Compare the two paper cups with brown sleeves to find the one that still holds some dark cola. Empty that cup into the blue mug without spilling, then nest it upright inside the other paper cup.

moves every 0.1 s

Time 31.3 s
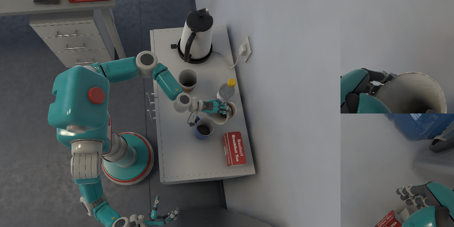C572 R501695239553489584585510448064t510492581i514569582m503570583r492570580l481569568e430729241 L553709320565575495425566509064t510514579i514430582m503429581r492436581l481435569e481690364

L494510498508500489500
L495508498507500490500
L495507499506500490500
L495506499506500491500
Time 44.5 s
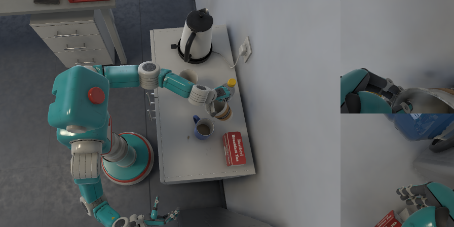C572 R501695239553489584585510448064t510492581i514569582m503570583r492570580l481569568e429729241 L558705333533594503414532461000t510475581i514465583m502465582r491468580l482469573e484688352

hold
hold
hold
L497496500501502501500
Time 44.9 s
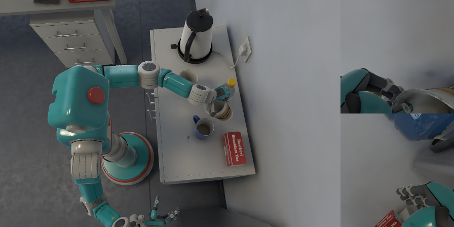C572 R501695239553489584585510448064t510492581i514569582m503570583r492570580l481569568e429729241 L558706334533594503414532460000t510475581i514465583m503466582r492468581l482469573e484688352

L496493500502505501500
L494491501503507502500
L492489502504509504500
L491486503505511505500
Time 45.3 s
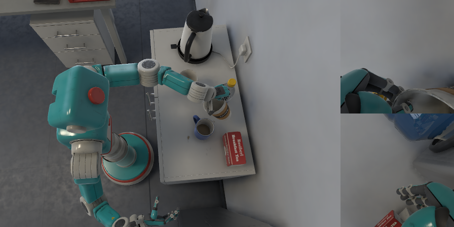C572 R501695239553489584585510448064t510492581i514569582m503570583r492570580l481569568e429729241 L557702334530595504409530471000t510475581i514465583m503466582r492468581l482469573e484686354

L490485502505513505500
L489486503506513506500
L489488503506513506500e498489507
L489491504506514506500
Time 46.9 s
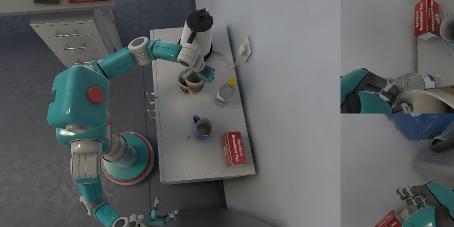C572 R501695239553489584585510448064t510492581i514569582m503570583r492570580l481569568e429729241 L537693351508596526416493553000t510475581i514465583m503466582r492469581l482469573e477679373

L488501520506512505500
L489501519506511504500
L491501516505509504500
L493501512503506503500
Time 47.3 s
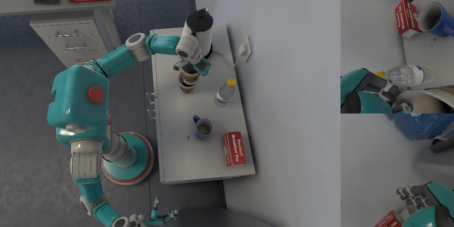C572 R501695239553489584585510448064t510492581i514569582m503570583r492570580l481569568e429729241 L533694359507594533426482565000t510475581i514465583m503466582r492469581l482469573e475679377

L495500508502504502500t501493498m500502499r500502499
L497500505501503501500
hold
hold
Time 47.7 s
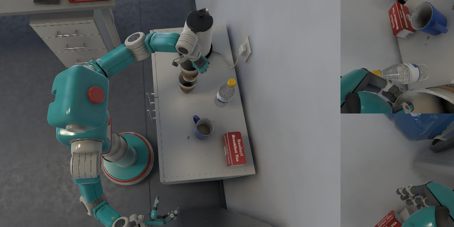C572 R501695239553489584585510448064t510492581i514569582m503570583r492570580l481569568e429729241 L532694361506594534430480568000t511475582i514465583m503466582r492469580l482469573e474679378

hold
hold
hold
L499500499
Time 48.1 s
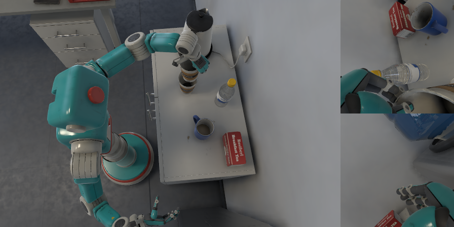C572 R501695239553489584585510448064t510492581i514569582m503570583r492570580l481569568e429729241 L532694361506594534430480568000t511475582i514465583m503466582r492469580l482469573e474679378

hold
Lt499492497l500501500
L498499500
hold
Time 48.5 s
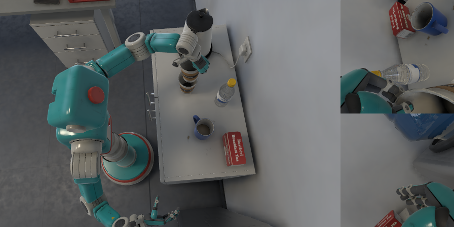C572 R501695239553489584585510448064t510492581i514569582m503570583r492570580l481569568e429729241 L533694361506594534430480568000t511475582i514465583m503466582r492469580l482469573e474679377

L498500500
L498506500502500502500
L498513500503500504500
L499521500503500505500
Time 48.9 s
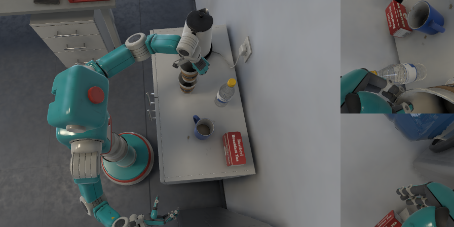C572 R501695239553489584585510448064t510492581i514569582m503570583r492570580l481569568e429729241 L532697360503593536430476568000t511475582i514465583m503466582r492469580l482470573e475680377

L499527501502500504500
L499529501
L498529500
L498528500
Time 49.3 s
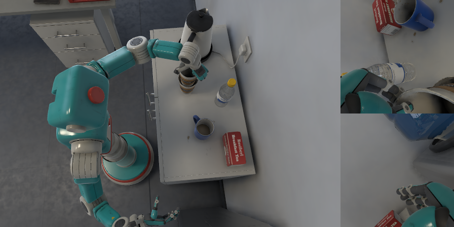C572 R501695239553489584585510448064t510492581i514569582m503570583r492570580l481569568e429729241 L532709361500592538431472567000t511475582i514465583m503466582r492469580l482470573e474686378

L498527501
L498522500e498507502
L498517500
L499512500
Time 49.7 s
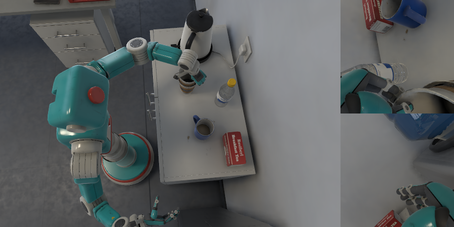C572 R501695239553489584585510448064t510492581i514569582m503570583r492570580l481569568e430729241 L532719361500592538431472567000t511475582i514465583m503466582r492469580l482470573e473690379

L499510500
L498508500
L498506500
L499503500
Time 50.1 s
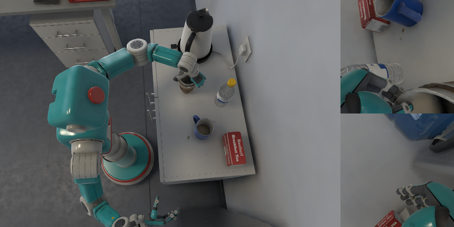C572 R501695239553489584585510448064t510492581i514569582m503570583r492570580l481569568e430729241 L532722361500593538431473567000t510475582i514465583m503466582r492469580l482470573e472691379

hold
hold
Lt499494498i500504499r500501500
Lt500498500i500501500m500501500r500501500
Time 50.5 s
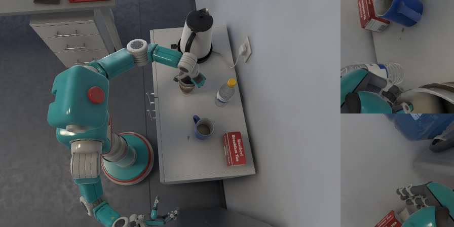C572 R501695239553489584585510448064t510492581i514569582m503570583r492570580l481569568e430729241 L532723361500592538431472567000t510475582i514465583m503466582r492469580l482470573e472692379

Lt500501500i500499500m500499500r500499500l500499500
Lt500503500i500497500m500497500r500497500l498495501
Lt500505500i500495500m500494500r500494500l499495500
Lt500513500i500486499m500486500r500485500l499482500
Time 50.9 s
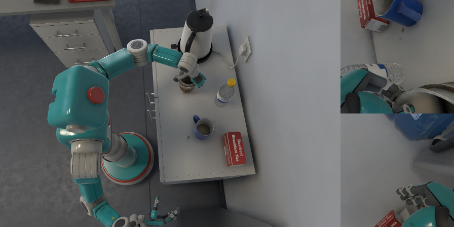C572 R501695239553489584585510448064t510492581i514569582m503570583r492570580l481569568e430729241 L532723361500592538431472567005t510478582i514463583m503464582r492467580l481466573e472692379

Lt500510500i500488499r500486500l501484500
Lt500506500i500492500r500491500l501487499
Lr500494500
Ll500498499
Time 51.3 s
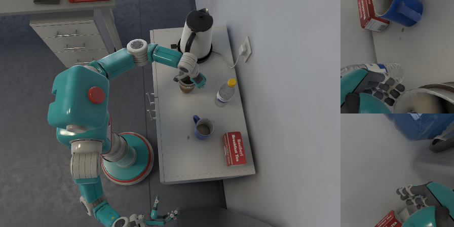C572 R501695239553489584585510448064t510492581i514569582m503570583r492570580l481569568e430729241 L532723361500592538431472567026t510487582i514451583m503452582r492454580l482451572e472692379

L498498501
L498493500l500499500
L498485500
L499477500
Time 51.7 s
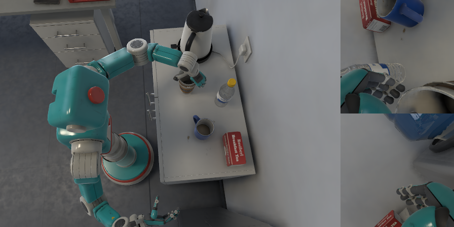C572 R501695239553489584585510448064t510492581i514569582m503570583r492570580l481569568e430729241 L532720361500592538431472567026t510487582i514451583m503451582r492451580l481450572e473690379

L497472500500500498500t499506500i500494500m500494500r500494500l500494500
L493470501498500493500t500517500i500483500m500482500r500484500l500487498
L488469502497500488500t500520499i500482499m500480500r500482500l500485496
L483470502496500485500i500487499m500485500r500486499l501489496
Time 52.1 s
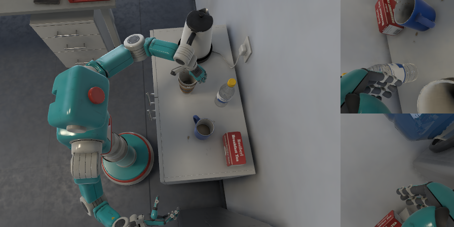C572 R501695239553489584585510448064t510492581i514569582m503570583r492570580l481569568e430729241 L530707361509593536429481568053t510500582i514437583m503437583r492438581l481438571e470687383

L479472501495500484500i500493499r500492499
L476476501496500485500
L476480501497500487500
L480486501497500491500
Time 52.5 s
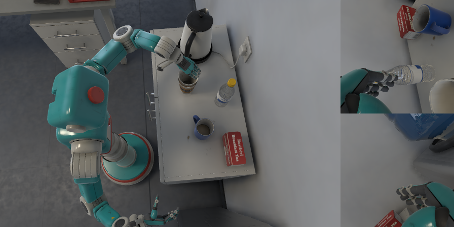C572 R501695239553489584585510448064t510492581i514569582m503570583r492570580l481569568e430729241 L523698361527591531427499568064t510507581i514431582m503430583r492430580l482433568e460686391

L486492500498500494500
L492496500499500497500
hold
hold
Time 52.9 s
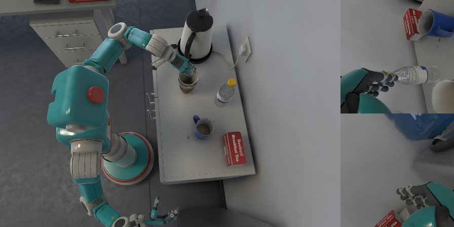C572 R501695239553489584585510448064t510492581i514569582m503570583r492570580l481569568e430729241 L518695361534590528427506568064t510508581i514431582m503430583r492430580l482433568e456686394

hold
hold
hold
hold
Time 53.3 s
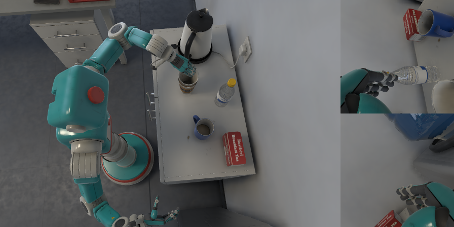C572 R501695239553489584585510448064t510492581i514569582m503570583r492570580l481569568e430729241 L518695361534590529427506568064t510508581i514431582m503430583r492430580l482433568e456686394

hold
hold
hold
hold
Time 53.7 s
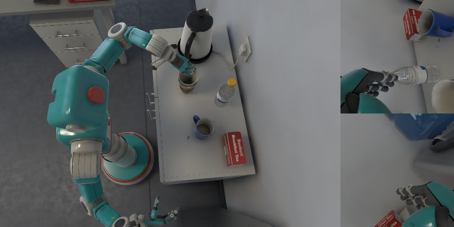C572 R501695239553489584585510448064t510492581i514569582m503570583r492570580l481569568e430729241 L518695361534590529427506568064t510508581i514431582m503430583r492430580l482433568e456686394

hold
hold
hold
hold
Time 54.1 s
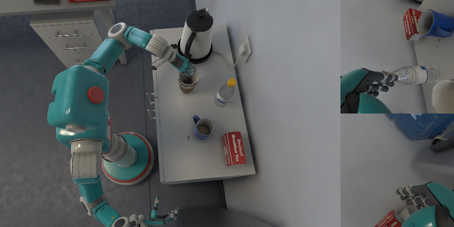C572 R501695239553489584585510448064t510492581i514569582m503570583r492570580l481569568e430729241 L518695361534590529427506568064t510508581i514431582m503430583r492430580l482433568e456686394

done
